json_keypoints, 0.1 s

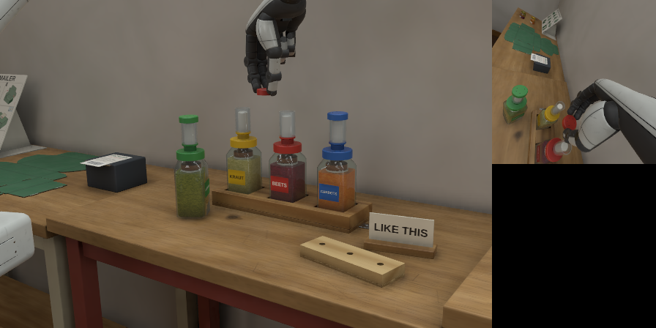R 587 -408 271, 2 0 -100, 82 57 2, 33, tips 21 37 176, 33 91 178, 9 90 178, -14 60 82, -31 59 74. Base. Camera -568 -695 393, 93 27 -24, 27 -96 -3
{"arm": {"points": [584.5, -408.0, 390.6, 565.1, -422.8, 270.2, 608.2, -392.5, 271.0], "thumb": [21.3, 36.5, 176.3], "index": [33.3, 90.8, 177.7], "middle": [8.8, 90.2, 177.8], "ring": [-14.4, 59.5, 81.5], "little": [-30.7, 58.6, 74.4]}, "base": [0.0, 0.0, 0.000]}

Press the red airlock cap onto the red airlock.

{"arm": {"points": [572.7, -445.6, 378.3, 558.6, -456.7, 258.1, 589.9, -434.8, 258.5], "thumb": [21.6, 43.3, 175.0], "index": [32.9, 88.3, 177.1], "middle": [8.7, 87.9, 177.1], "ring": [-14.6, 60.0, 81.0], "little": [-29.6, 57.7, 75.2]}, "base": [-0.1, 0.0, 0.000]}
